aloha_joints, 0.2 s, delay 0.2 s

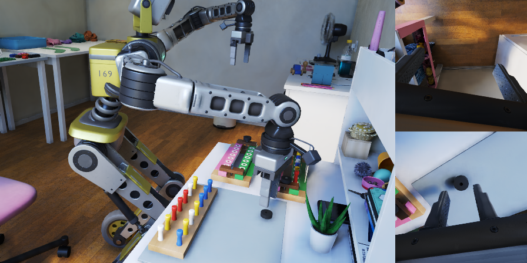R joints 104 81 -112 88 -88 82 -138, 399 -502 60, 0 0 -100, -58 -81 0, 39. L joints 125 46 -102 100 116 -99 17, 416 209 272, 0 0 -100, 58 81 0, 110. Torso joints 227. Base. Camera 199 -1128 448, 4 94 -35, 100 -2 5
[2.190, 0.807, -1.785, 1.738, 2.031, -1.736, 0.302, 1.00, 1.812, 1.420, -1.949, 1.539, -1.530, 1.432, -2.407, 0.35, 0.227, 0.000, 0.000, 0.000]

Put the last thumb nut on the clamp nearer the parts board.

[2.190, 0.807, -1.785, 1.738, 2.030, -1.737, 0.302, 1.00, 1.804, 1.417, -1.951, 1.530, -1.526, 1.423, -2.424, 0.35, 0.227, 0.000, 0.000, 0.000]
